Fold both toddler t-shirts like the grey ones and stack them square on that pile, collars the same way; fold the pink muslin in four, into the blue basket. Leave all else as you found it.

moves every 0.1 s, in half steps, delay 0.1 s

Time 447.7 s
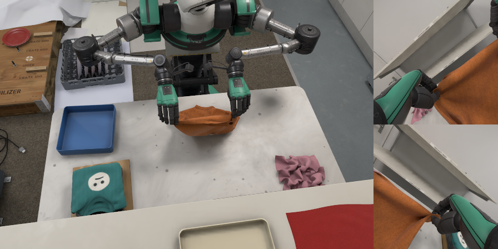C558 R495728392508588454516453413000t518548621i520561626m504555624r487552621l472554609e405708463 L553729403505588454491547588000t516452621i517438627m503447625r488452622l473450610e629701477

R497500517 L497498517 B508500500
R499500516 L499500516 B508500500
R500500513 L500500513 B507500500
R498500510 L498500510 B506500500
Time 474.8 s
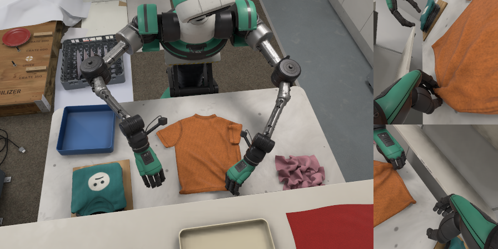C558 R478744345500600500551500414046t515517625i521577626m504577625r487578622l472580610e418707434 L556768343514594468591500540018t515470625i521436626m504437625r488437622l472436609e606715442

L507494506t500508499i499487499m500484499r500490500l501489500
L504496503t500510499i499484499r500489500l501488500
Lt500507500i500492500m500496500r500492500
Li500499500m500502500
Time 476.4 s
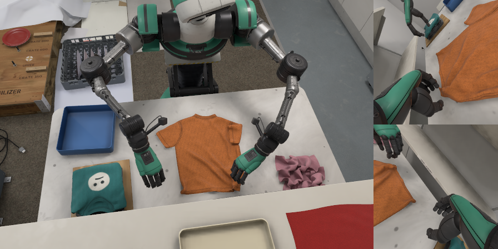C558 R478744345500600500551500414046t515517625i521577626m504577625r487578622l472580610e418707434 L561752351508597479593500536031t515474624i521429625m504427625r487431622l473429609e611710444

L516470557515510504500i500498500e532484520
L515478559513508505500t500502500e533492524
L513486556513508505500
L510490544511506504500
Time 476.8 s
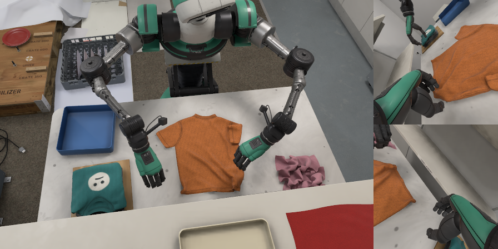C558 R478744345500600500551500414046t515517625i521577626m504577625r487578622l472580610e418707434 L564747363504599488595500530036t515479625i521428625m504427625r487427622l473425609e618707448

L506496532508504503500
L503500516
hold
hold
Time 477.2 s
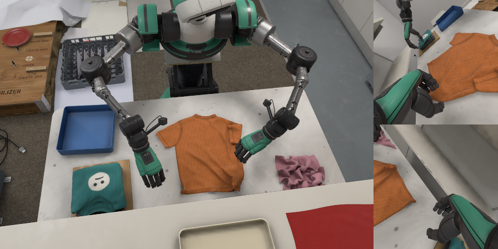C558 R478744345500600500551500414046t515517625i521577626m504577625r487578622l472580610e418707434 L565746369502600492596500527036t515479624i521428625m504427625r487427622l473425609e621707452

L498498501
R501500502t500505500i500497500m500497500r500497500l500499500
R508500507500496500500t500507500i500495500m500495500r500495500l500496500 L500498500
R517500516500492500500i500494500m500495500 L501500497497500499500
R528498527500486500500t500504500i500495500m500495500r500495500l500496500 L501500493497498499500
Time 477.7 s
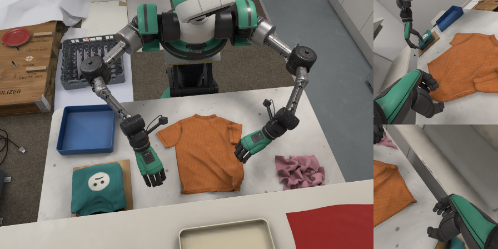C558 R479744346500600500552500415037t515521625i521574626m504574625r487574622l472577610e418707434 L565746369502600492596500527036t515479624i521428625m504427625r487427622l473425609e621707452

R539500537500482500500t501506499m500498500l500495500 L502500490497496499500
R547500544500478500500t500501500m500498500l500499500 L503500488495496498500
R552502548500474500500l500498500 L502502486
R556502549500474500500l500499500 L500502487496498497500
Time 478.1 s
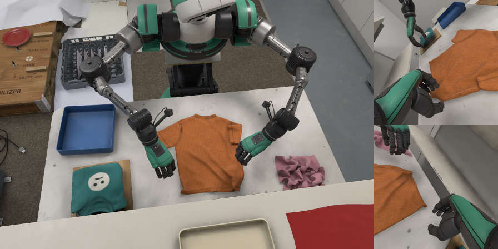C558 R488744354500600499564499423030t515526624i521570626m504570625r487570622l472573610e417708435 L565746366503599489596500530036t515479624i521428625m504427625r487427622l473425609e621707451

R556502549502474499500 L502502486495496498500
R556502549502474499500 L503500488495496498500
R558502548500474500500e513498490 L503500488495496498500
R557504546500474500500 L500500487495496498500
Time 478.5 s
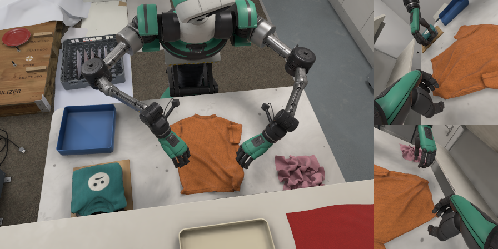C558 R500745365500600500578500437031t515524625i521570626m504570625r487570622l472572610e418710434 L566747363505599487595499532036t515479624i521428625m504427625r487427622l473425609e620707450

R557504546500472500500 L502502486496496500500
R557506546502472499500 L502502486496496500500
R558504543502474499500 L502502486495498498500
R558506543500474500500 L501500488495498498500
